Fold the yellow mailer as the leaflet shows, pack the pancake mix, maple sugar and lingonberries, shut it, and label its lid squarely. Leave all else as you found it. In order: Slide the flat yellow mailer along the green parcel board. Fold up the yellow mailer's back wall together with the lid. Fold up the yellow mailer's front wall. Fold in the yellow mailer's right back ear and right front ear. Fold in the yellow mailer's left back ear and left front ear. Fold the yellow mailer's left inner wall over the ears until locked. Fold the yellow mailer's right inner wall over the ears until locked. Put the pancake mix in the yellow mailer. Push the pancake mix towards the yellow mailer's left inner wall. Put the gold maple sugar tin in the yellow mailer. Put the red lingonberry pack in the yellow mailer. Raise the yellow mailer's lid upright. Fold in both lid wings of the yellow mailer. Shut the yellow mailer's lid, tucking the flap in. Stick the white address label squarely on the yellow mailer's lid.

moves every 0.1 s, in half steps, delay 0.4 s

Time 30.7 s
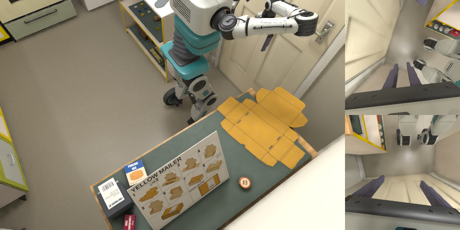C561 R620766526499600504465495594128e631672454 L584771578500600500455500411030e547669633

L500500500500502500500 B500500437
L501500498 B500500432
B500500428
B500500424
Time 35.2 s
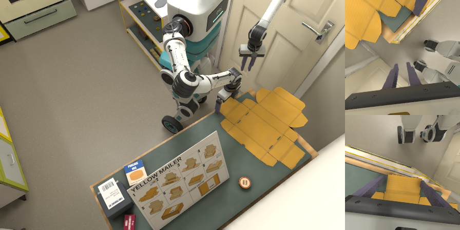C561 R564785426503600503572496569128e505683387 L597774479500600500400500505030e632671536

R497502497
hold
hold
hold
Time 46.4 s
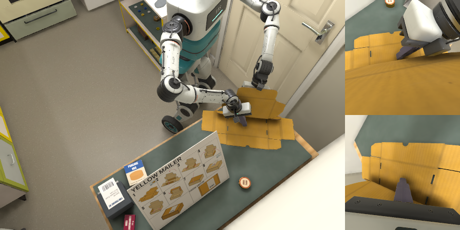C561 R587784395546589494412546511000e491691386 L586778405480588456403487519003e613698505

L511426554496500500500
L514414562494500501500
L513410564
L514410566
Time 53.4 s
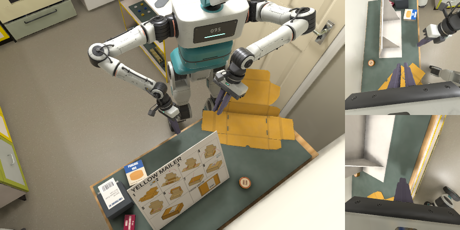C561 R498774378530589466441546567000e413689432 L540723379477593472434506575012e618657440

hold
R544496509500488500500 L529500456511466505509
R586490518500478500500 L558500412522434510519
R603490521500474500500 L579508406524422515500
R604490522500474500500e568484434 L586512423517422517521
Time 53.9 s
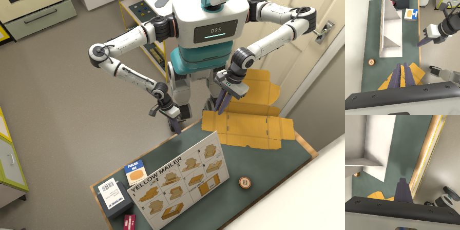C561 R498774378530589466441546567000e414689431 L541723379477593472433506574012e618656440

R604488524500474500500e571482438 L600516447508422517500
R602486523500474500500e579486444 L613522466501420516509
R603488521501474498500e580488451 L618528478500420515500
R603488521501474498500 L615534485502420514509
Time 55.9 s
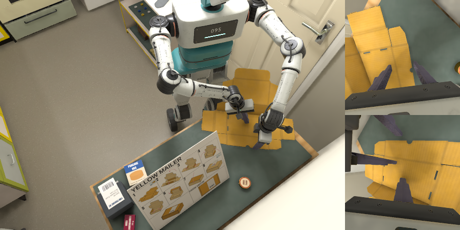C561 R589781397545589494411545511000e489694399 L595780370501600507483507402077e618685431

R498534499 L502510510
L503508521
L505506518
L504506515505500503500
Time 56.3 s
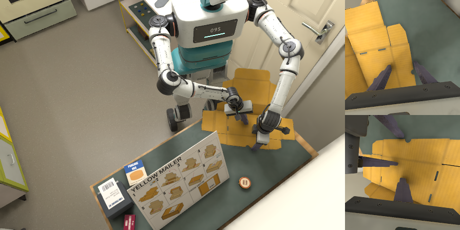C561 R589784397546589494412546511000e489696399 L594785371501600506482506402080e618688431

L505504513507502510500
L505502513509502518500
L505502513510502520500
L503502512510500520500
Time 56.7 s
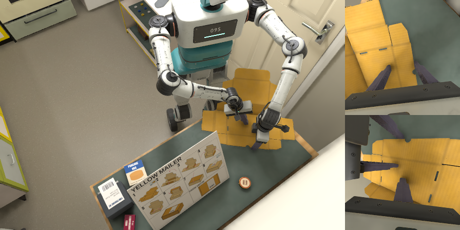C561 R589784397546588494412547511000e488697399 L595785372501600503483503402083e621686432

L500500513509490513500
L497498516508482506500
L500496515507486508500
L503494517507494514500
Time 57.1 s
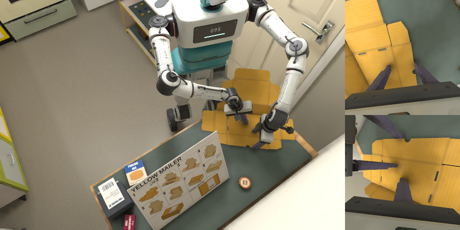C561 R589784397546588494412547511000e488697399 L595785372488599505482503402083e625689434

L505494518507500519500
L505492518508502517500
L505490518508500510506
L504486520
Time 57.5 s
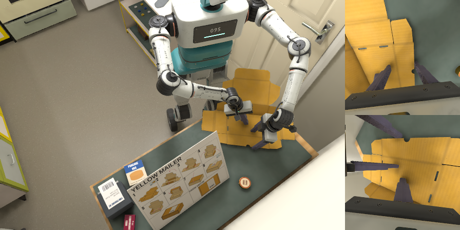C561 R589784397546588494412547511000e488697399 L594783372479598505491503400083e628690435

L504482524
L505482527
L506492525
hold
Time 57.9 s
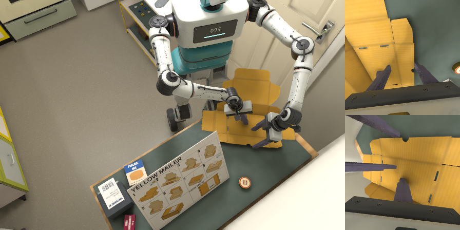C561 R589784397546588494412547511000e488697399 L594780373469595505491503400083e632691437

hold
hold
hold
hold
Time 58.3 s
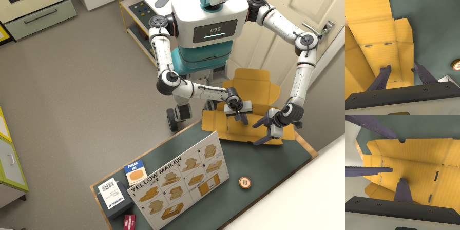C561 R589784397546588494412547511000e488697399 L594775375469595505491502400082e636688439

L507498528507506499500
L511486543507510499490
L511488553509508500500
L512496556510506498500
L509508548507504499461
L507512536504502500460
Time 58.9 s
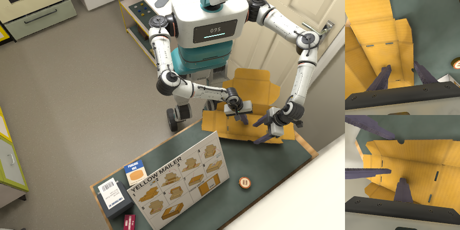C561 R589784397546588494412547511000e488697399 L594774377469595505489502401082e637687440

L506524534506500501476
L505526527
L505522518
L503510503
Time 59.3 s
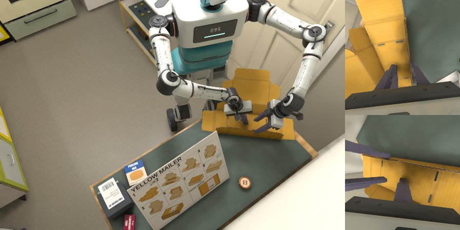C561 R589784397546588494412547511000e488697399 L596772386470595508486503401045e643683445

L500498480503500499497
L496488456500500500482
L495496445496498500500
L494512446493498501486
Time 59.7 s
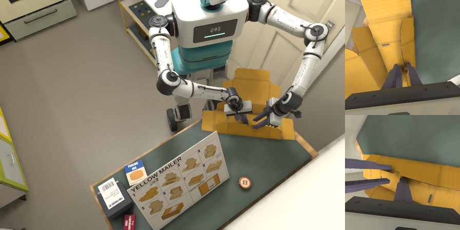C561 R589784397546588494412547511000e488697399 L596775390470595508486504401032e646683448

L498516462493498501500
L500518485
L503520495
L502520496
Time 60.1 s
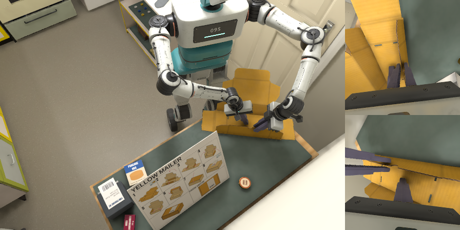C561 R589784397546588494412547511000e488697399 L595773381470595506487502401008e641684444

hold
hold
R500512500
R498492499503498503500 L504520502502498501500
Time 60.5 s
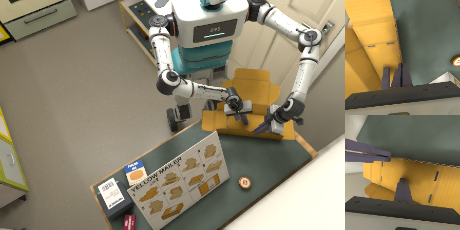C561 R589784397546588494412547511000e489697399 L595773377469595503487499401003e639685442

R497484501501488503500 L506518505502488501500
R496486500500480500500 L511518510500480500527
R496514494500486500500e496508500 L511516510500482500500
R498540490e504516502 L510512507503490499540
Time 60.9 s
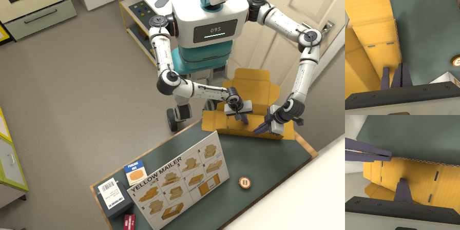C561 R589784397545589494412546511000e489697399 L595773377469595503487500401003e639686442

R501534494 L510500502503494499540
R500526496 L511476501500496500529
L526456505499498502500
L542448515499500506519
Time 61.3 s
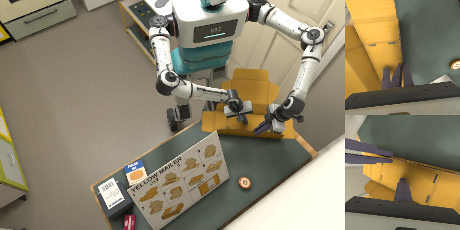C561 R588783397545589499411545502000e487696399 L595773378469595500495499400007e641684444

L564466528498502519500
L583492536495502531519
L593508541493502534500
L594510544490502535518
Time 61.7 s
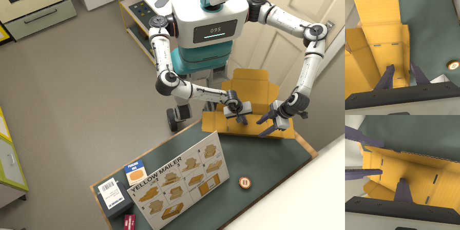C561 R588784397546589499411546502000e487697399 L600767380468595500498499400067e644682446

L589516546489502533500
L584524552490502526514
L572540560486502516500
L557550562482500505500
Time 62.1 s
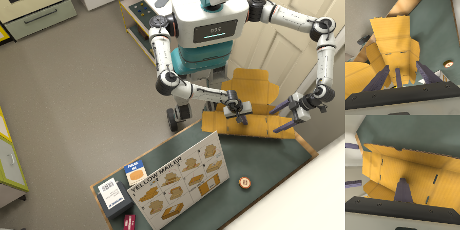C561 R588784397546589499411546502000e487697399 L617764388449586496497493400106e658686461

L534534540488500501500
L512514512
hold
hold
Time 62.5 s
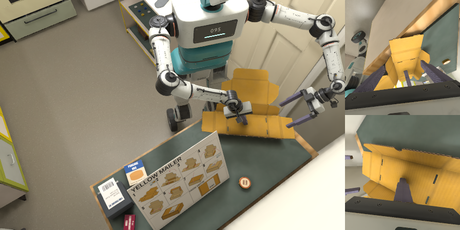C561 R588784397546589499411546502000e487697399 L634771401435575488498482402128e666695477

hold
hold
L504504495
hold
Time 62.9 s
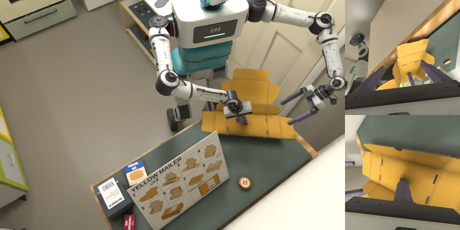C561 R588784397546589499411546502000e487697399 L637773405435575485498479402128e668697483

L503504495
hold
hold
hold
L478514490500506500500
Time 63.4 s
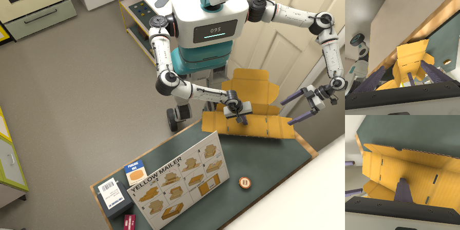C561 R588784397546589499411546502000e487697399 L637773404435575486498479402128e668697483

L457522478500512500500
L458516463500510500500
L474506452497506501500e480502453
L484496444496502500500
L490492436496500500500
